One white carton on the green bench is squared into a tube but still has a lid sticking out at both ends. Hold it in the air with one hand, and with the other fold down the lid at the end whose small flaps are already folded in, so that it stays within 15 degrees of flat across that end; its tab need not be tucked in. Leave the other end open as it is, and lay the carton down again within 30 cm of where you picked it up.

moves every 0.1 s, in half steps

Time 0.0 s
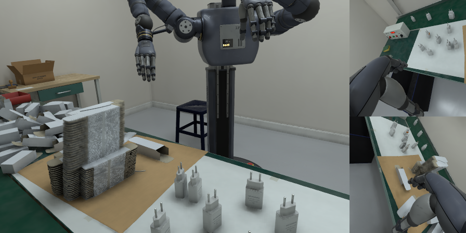C519 R477539492500600500508500400096t515488623i521606624m504606625r487607622l472604602e456439575 L556507439500600500492500600096t515512623i521394624m504394625r487393622l472396602e623486496

hold
Lt507496501i500497499m500499500
Lt537474501i501491496m500491499r500496499
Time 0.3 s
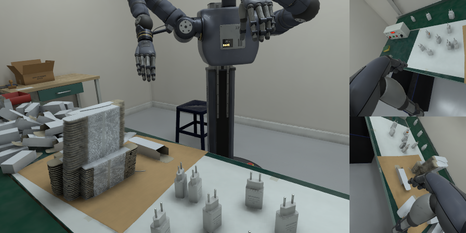C519 R477539492500600500508500400096t515488623i521606624m504606625r487607622l472604602e456439575 L556507439500600500492500600096t517511623i521394624m504394625r487393622l472396602e623486496

Lt557443487i503475486m500478495r498487495l497496497
Lt549419467i505470479m500462483r496472485l494491493
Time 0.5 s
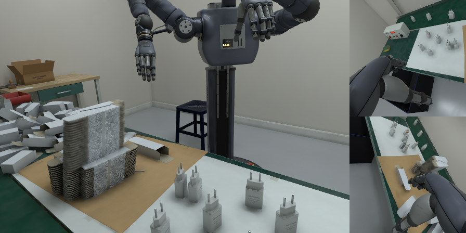C519 R477539492500600500508500400096t515488623i521606624m504606625r487607622l472604602e456439575 L556507439500600500492500600088t553487623i522384620m504383624r487388620l471395602e623486496

Lt509413453i505473478m500465479r496470480l490484486
Lt485440464l491484485
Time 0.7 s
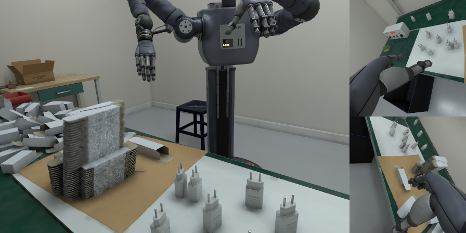C519 R477539492500600500508500400096t515488623i521606624m504606625r487607622l472604602e456439575 L556507439500600500492500600053t580428593i526365607m504356610r484366608l466388597e623486496

Li501495495l495492492
Lt488491496i500497497m501500500l498498497
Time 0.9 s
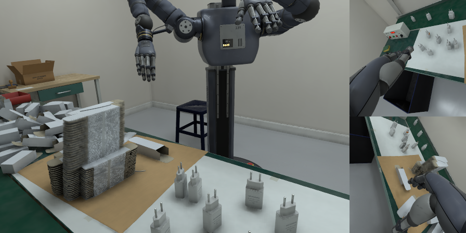C519 R477539492500600500508500400096t515488623i521606624m504606625r487607622l472604602e456439575 L556507439500600500492500600031t563401577i527361602m504348604r483358601l462380590e623486496

Lt494502506i501506505m501526518r500511509l499502501
Lt491511513i502516512m501583516r503557521l502526513
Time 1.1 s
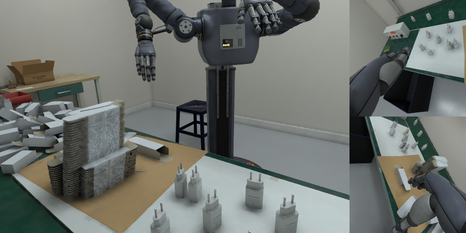C519 R477539492500600500508500400096t515488623i521606624m504606625r487607622l472604602e456439575 L556507439500600500492500600026t558400578i527362603m505355610r483361603l462383592e623486496

Lt484517515i502525517m501605475r506597494l511566504
Lt479516511i502519511m501575444r506586451l516576471
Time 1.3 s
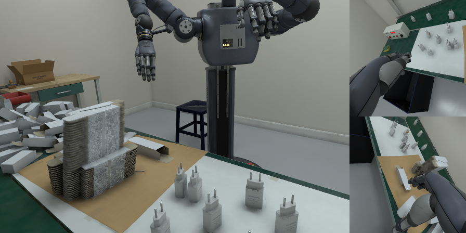C519 R477539492500600500508500400096t515488623i521606624m504606625r487607622l472604602e456439575 L556507439500600500492500600000t550409589i528377614m505433617r487419620l467415606e623486496

Lt483510505m501528451r504543440l511548451
Lt491504499i500506503l507514464
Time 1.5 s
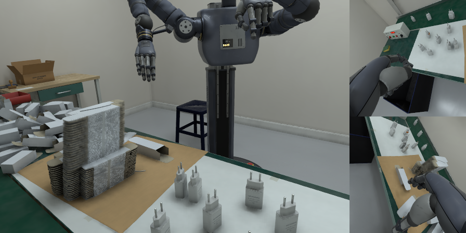C519 R477539492500600500508500400096t515488623i521606624m504606625r487607622l472604602e456439575 L556507439500600500492500600000t536418594i529386619m506460573r490463571l476463571e623486496

Lt497503499m500500493r500499489
Rt500501500i500499500m500499500r500499500 Lt500504502m500499494r500500497l501499495
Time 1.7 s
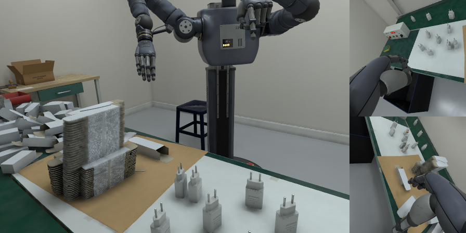C519 R477539492500600500508500400096t515488623i521606624m504606625r487607622l472604602e456439575 L556507439500600500492500600000t533419592i529389621m506460568r490462560l478464559e623486496

R505508485497506500500t500509501i500491501m500491500r500491500l500493504 L498512509494504500500t500503502l500499496e518502500
R509518458492516501500t500512501i500487501m500488500r500488500l500491505 L496534523486512501500m500500498r500500499e541506498
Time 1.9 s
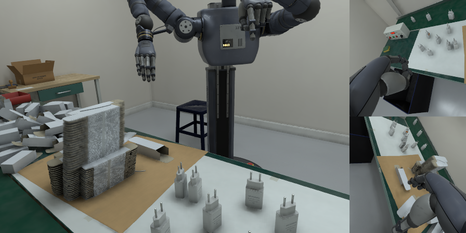C519 R477539491500600499506499400096t515491624i521602625m504604625r487604622l472603603e453442575 L556508439500600498493502600000t533421594i529390621m506459564r490463559l478463556e624487496

R515526434487524500500t500515501i500486501m500488500r500488500l501491504 L494552535477516502500
R516530419484530500500t500512500i500489500m500488500r500488500l501490504 L492562540475520502500
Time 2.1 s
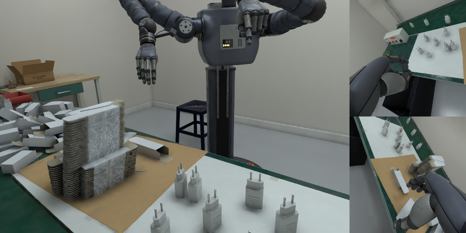C519 R479542484500600495498495400078t515500624i521592626m504595625r488595622l472596607e444455571 L555513443499599489500511599000t533422594i529390621m506460564r490463559l478463555e630489495

R516526429486526501500t500506500i500498500m500498500r500494500l500495502 L493556536477518502500
R511518454489518501500t501517500i500492500m500495500r500495500l500495501 L496536523486512501500
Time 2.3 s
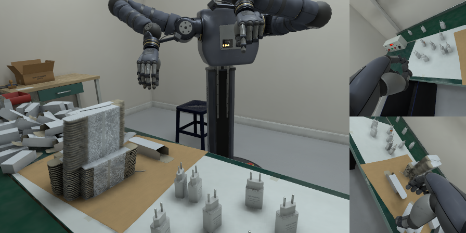C519 R481545475499599489487489401067t515507624i521587626m504589625r488588622l472591609e437469564 L554520446498598480507520598000t533422594i529390621m506460564r490463559l478463555e635494495

R509512471492512501500t500504500i500499500m500499500 L499522517492508501500
R508510475494510500500t500514499i500492500m500494500 L499520517492506501500
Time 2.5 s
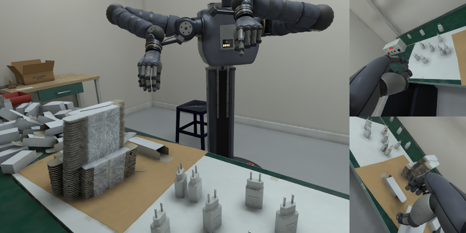C519 R482547472498599486482486403056t516515625i521584626m504588625r488587622l473586610e435478560 L554522448497597477510523597000t533422594i529390621m506460564r490463559l478463555e637496496

R505510475494510500500t499493500i500502500m500498500l499503499e484602481 L497522516492506501500
R502512473494510500500l499505499e489650488 L497522513492506501500
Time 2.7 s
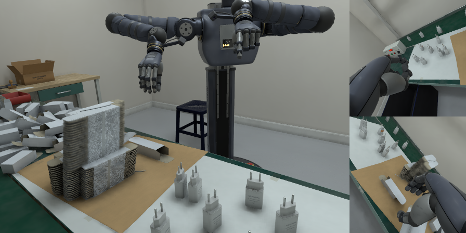C519 R482548469498599484478484404052t515517624i521582626m504586625r488586622l473585610e433489558 L553525450496596474512527596000t533422594i529390621m506460564r490463559l478463555e638498496

R503516466493514499500e512692476 L496526517489508501500
R512524449492520501500l499504499e537688450 L495540527483514501500
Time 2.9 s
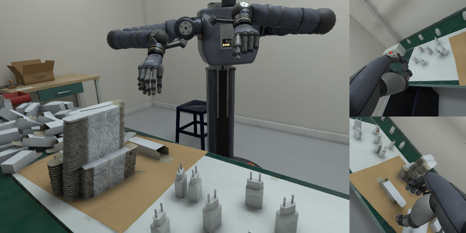C519 R482549465497598482473482405062t514509625i521586626m504586625r488586622l472589609e434509556 L553527452495595470515531594000t533422594i529390621m506460564r490463559l478463555e640500496

R516534435492524501500l500500499e556650432 L496552533479518503500
R515542421493528499500l500499500e565616427 L497560537476518503500e525554511
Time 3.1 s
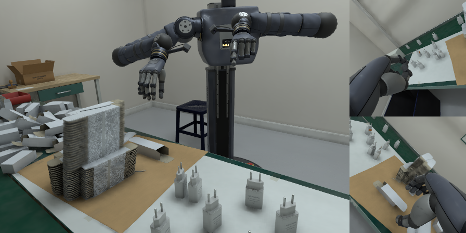C519 R483553458496598479464479409063t514508625i521586626m504586625r488586622l472589609e440527549 L552533455492592462521539590000t533422594i529390621m506460564r490463559l478463555e643504497

R506554419498532496500 L496566541473520501500
R493560428507528495500 L492564543473520501500
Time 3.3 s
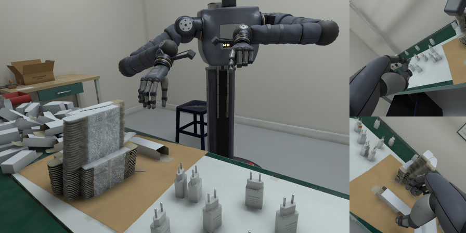C519 R484558449495598479453479414063t514508625i521586626m504586625r488586622l472589609e447537541 L551540459488588454527548584000t533422594i529390621m506460564r490463559l478463555e645510498

R481562442515524495500 L492562540475520502500
R475558455519520493500 L493556536476518503500e517542514
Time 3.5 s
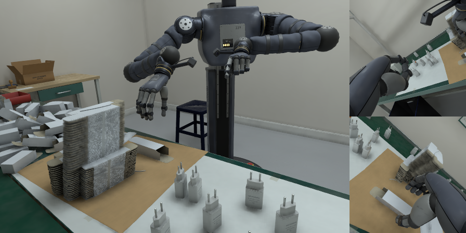C519 R482565442495599486445485418063t514508625i521586626m504586625r488586622l472589609e453541535 L550546463484583446533556576000t533422594i529390621m506460564r490463559l478463555e647516500

R476550464519516493500 L497550531479516503500e512534513
R479542472516512493500 L495542527483514501500
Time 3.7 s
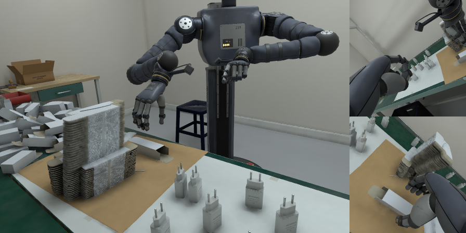C519 R480571438497600494440493421063t514508625i521586626m504586625r488586622l472589609e457543530 L549552467479578441537562569000t533422594i529390621m506460564r490463559l478463555e649520501

R481534479512510495500 L496534523486512501500
R486520488507506498500 L498520514492506501500
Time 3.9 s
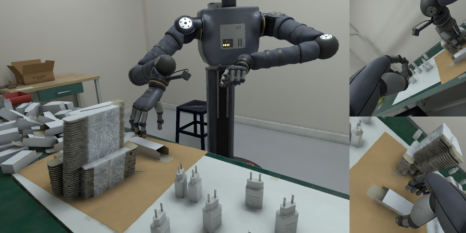C519 R478575436500600499436499423063t514508625i521586626m504586625r488586622l472589609e459544528 L549556469476574438540566564000t533422594i529390621m506460564r490463559l478463555e650523503

R497508497
hold
